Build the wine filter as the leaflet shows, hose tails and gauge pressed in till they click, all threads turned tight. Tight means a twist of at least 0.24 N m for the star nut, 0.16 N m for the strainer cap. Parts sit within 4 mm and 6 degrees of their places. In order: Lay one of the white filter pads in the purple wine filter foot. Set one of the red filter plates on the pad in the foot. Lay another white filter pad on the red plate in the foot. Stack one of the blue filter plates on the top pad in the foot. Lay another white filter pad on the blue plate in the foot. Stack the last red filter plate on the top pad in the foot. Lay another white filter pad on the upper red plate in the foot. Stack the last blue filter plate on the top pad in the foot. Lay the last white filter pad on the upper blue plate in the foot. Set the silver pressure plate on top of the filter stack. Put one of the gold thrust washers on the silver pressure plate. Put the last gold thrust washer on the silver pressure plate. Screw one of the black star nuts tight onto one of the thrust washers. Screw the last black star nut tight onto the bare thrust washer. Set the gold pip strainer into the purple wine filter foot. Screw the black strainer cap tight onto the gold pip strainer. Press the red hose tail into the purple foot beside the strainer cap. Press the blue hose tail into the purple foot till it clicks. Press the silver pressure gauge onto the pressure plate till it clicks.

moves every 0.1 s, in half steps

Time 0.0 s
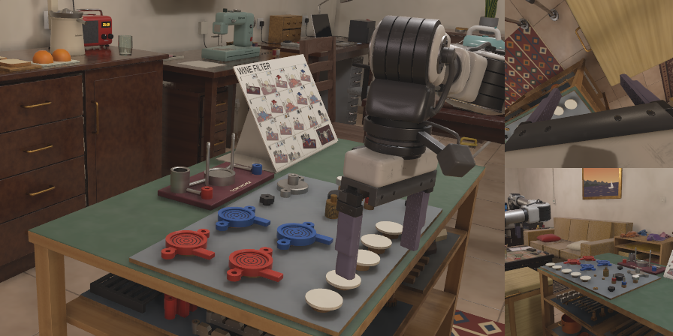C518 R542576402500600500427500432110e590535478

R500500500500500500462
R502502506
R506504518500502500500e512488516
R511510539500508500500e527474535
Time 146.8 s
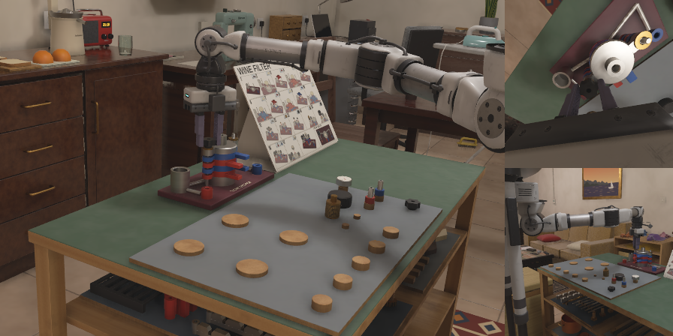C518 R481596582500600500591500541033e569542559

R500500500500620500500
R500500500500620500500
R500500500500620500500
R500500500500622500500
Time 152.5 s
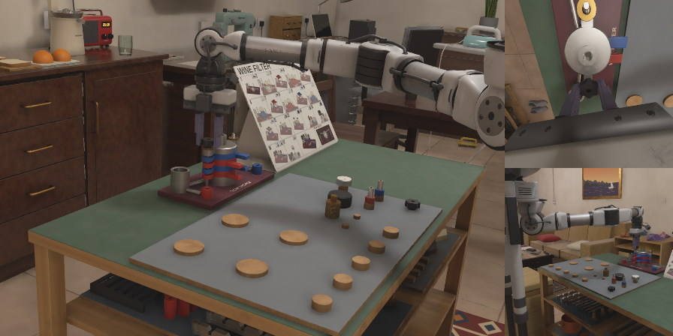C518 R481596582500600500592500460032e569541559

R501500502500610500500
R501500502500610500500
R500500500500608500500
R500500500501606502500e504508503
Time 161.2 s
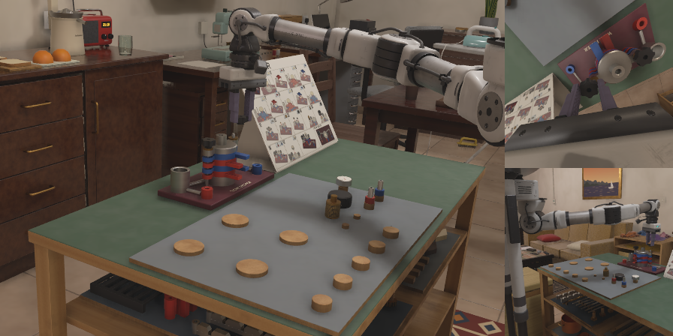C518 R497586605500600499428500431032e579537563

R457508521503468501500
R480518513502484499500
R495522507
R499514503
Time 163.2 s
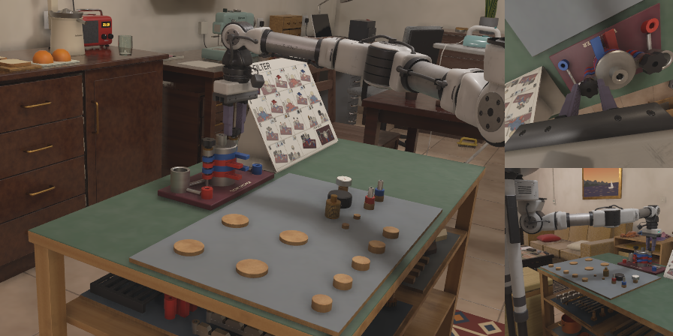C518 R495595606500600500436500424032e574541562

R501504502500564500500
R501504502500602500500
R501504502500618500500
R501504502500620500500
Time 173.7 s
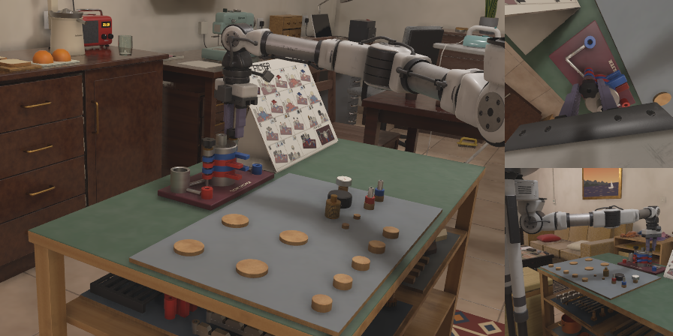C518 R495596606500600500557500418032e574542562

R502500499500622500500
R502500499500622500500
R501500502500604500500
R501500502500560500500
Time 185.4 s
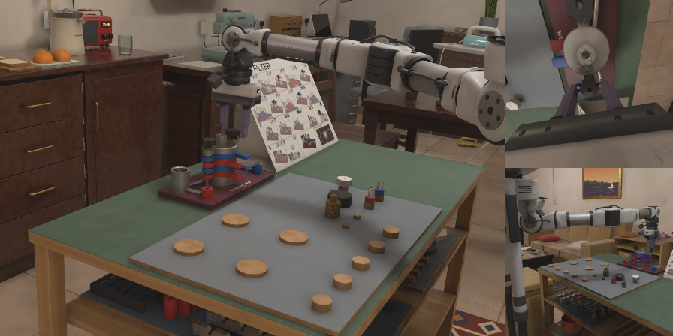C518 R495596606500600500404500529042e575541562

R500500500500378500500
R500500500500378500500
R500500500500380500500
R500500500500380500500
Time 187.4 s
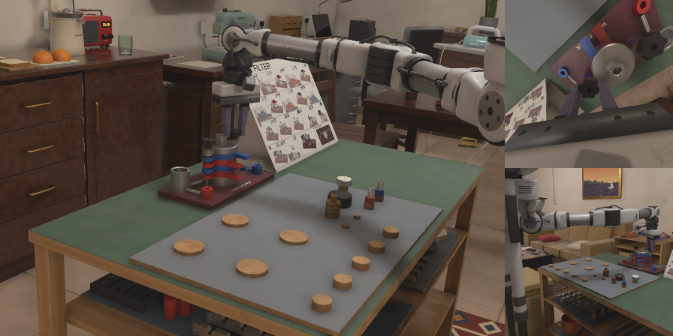C518 R495596605500600500412500452033e575541562

R501500502500622500500
R502500504500622500500
R502500504500622500500
R502500504500624500500
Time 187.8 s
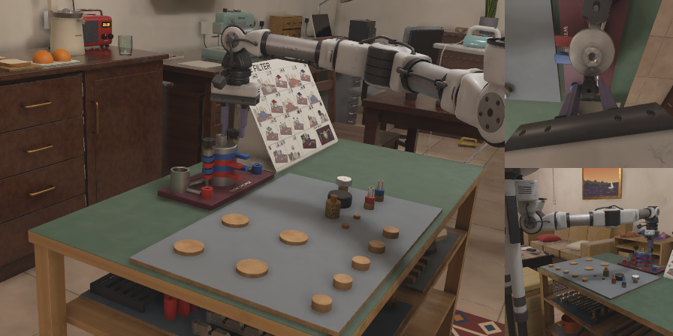C518 R495596605500600500405500532033e574541562

R504500503500624500500
R504500503500622500500
R504500503500622500500
R504500503500624500500
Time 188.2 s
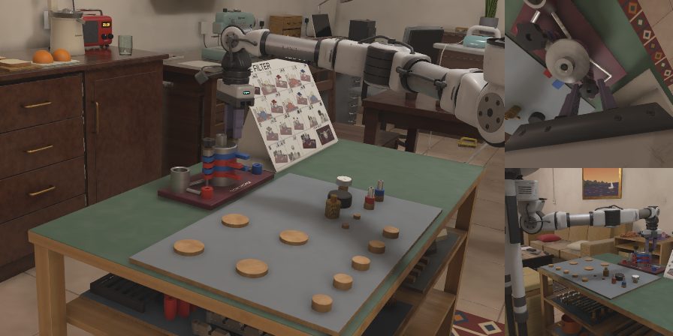C518 R495596606500600500460500592033e574541562

R505500502500624500500
R505500502500622500500e504508503
R505500502500622500500
R505500502500624500500
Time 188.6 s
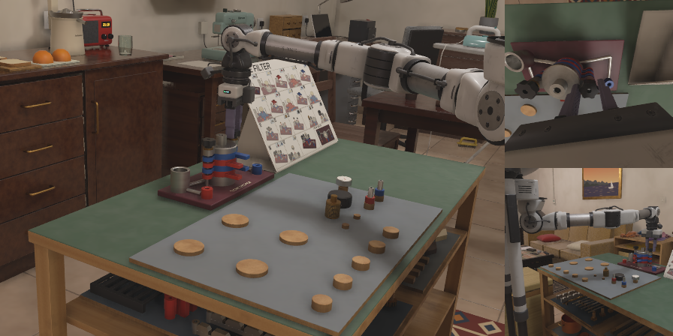C518 R495596606499600500541500591033e574542562

R504500500500624500500
R504500500499622498500
R504500500499622498500
R504500500500622500500
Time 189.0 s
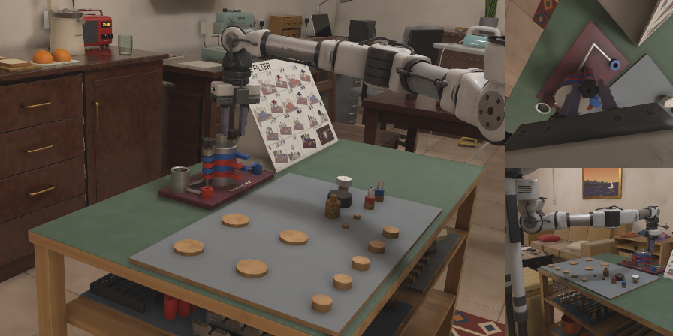C518 R495596606500600500595500531033e574542562

R504500498500622500500
R504500498498622501500
R504500498498624501500
R502500499498624501500
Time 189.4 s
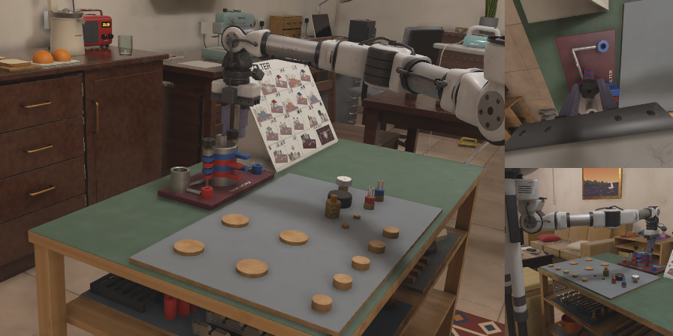C518 R495596606500600500587500450033e574542562

R502500499500622500500
R502500499500622500500
R502500499500622500500
R500500500500622500500
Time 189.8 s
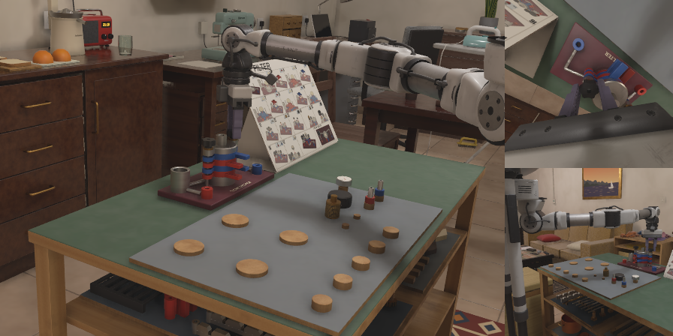C518 R495596606500600500521500402033e574542562

R500500500500608500500
R500500500500566500500
hold
hold
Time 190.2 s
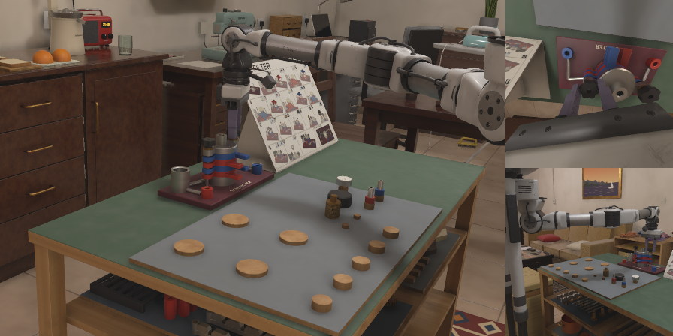C518 R495596606500600500482500402033e574542562

R501500502500500500510
hold
hold
hold
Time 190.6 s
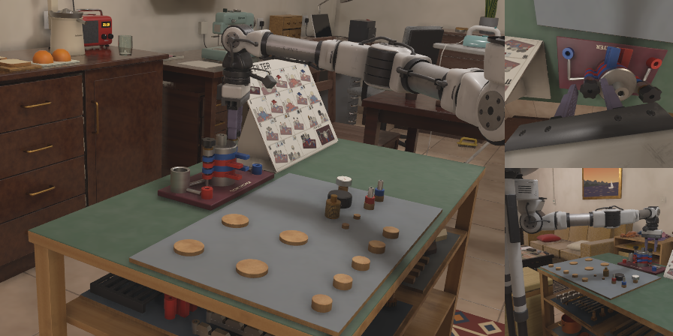C518 R496596606500600500482500402043e574542562

hold
R499500498500470500500
R499500498500428500500
R500500500500396500500
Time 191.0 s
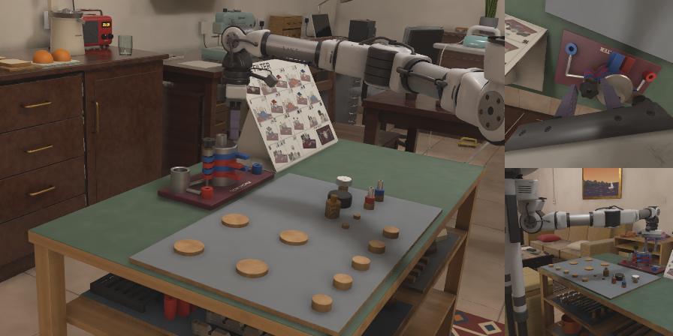C518 R495596606500600500513500401043e574542562

R500500500500388500500
R500500500500388500500
R500500500500388500500e498508501
R500500500500386500500
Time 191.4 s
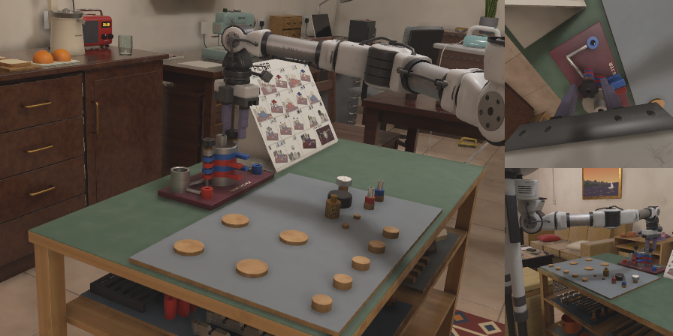C518 R495596606500600500578500438043e575542562

R500502500500386500500
R500498500500388500500
R500498500500388500500
R500500500500388500500
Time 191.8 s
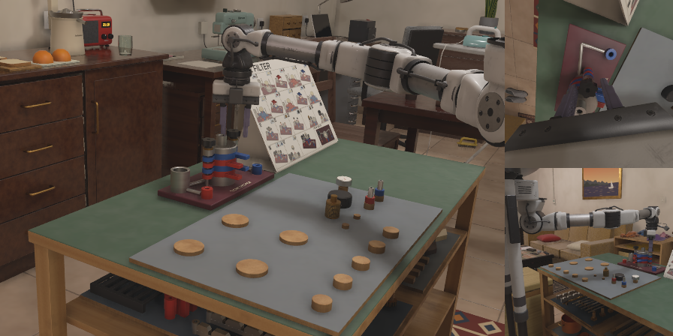C518 R495596606500600500599500511043e575542562

R500502500500388500500
R500500500500388500500
R500500500500386500500
R500500500500386500500
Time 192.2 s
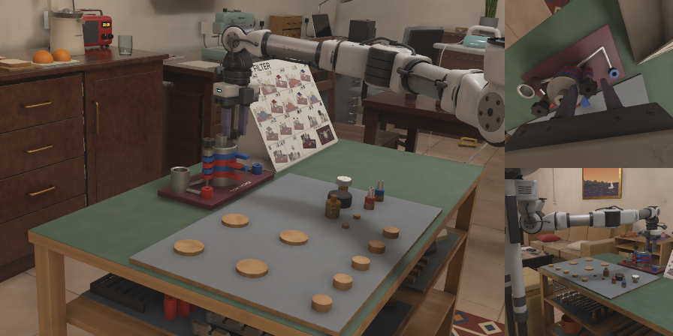C518 R495596606500600500563500578043e575542562

R500500500500388500500
R501500502500388500500
R500500500500388500500
R500500500500388500500
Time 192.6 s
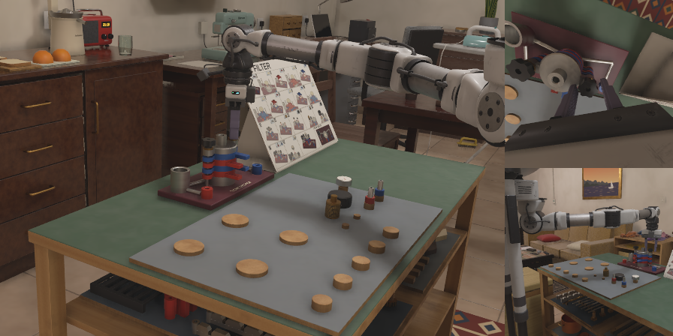C518 R495596606500600500491500600043e575542562

R500500500500388500500
R500500500500386500500
R500500500500386500500
R500500500500388500500
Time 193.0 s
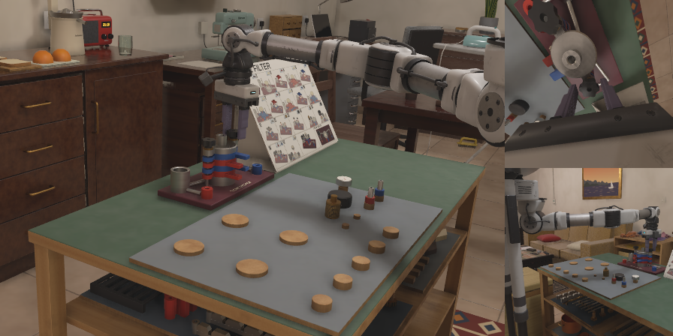C518 R495596606500600500423500564043e575542562

R500500500500390500500
R500500500500418500500
R500500500500460500500
R500500500500490500500
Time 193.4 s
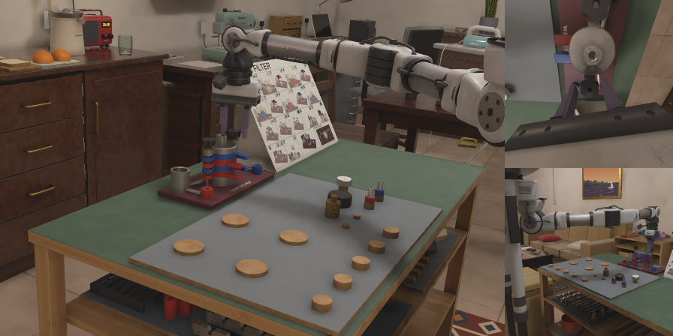C518 R495596606500600500403500523043e575542562

R500500500500500500460
R500500500500500500460
R500500500500500500460
hold
R500500500500500500464
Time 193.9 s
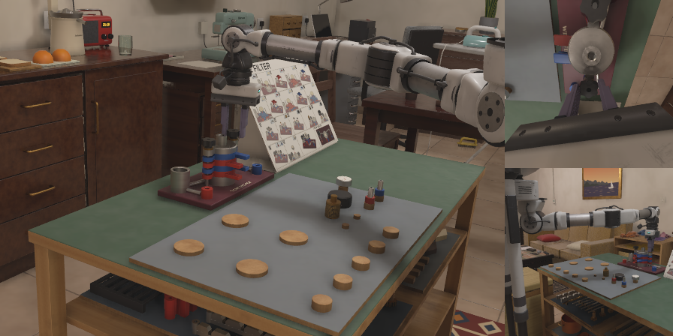C518 R495596606499600500403499523033e575542562

hold
R502500499499502498500
R502500499499532498500
R502500499500574500500
R503500501500604500500
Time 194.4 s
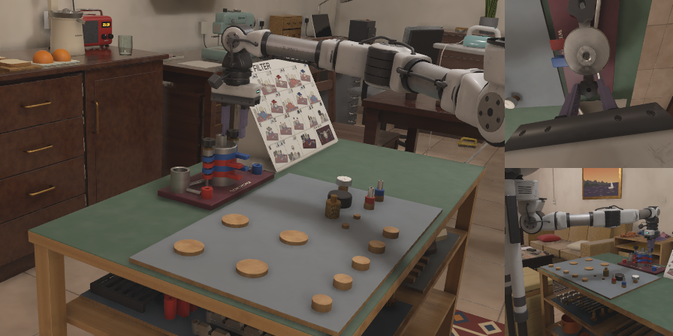C518 R495596606500600500410500543032e575542562

R503500501500614500500
R503500501500616500500
R502500499500616500500
R502500499500600500500
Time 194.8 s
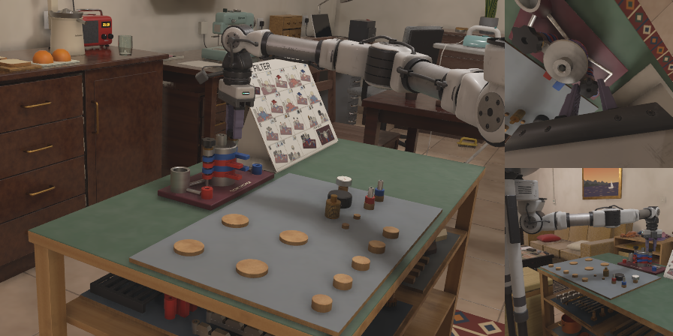C518 R495596606500600500466500594032e575541562

R503500501500580500500
R503500501500566500500
R503500501500564500500e496508502
R501500502500562500500
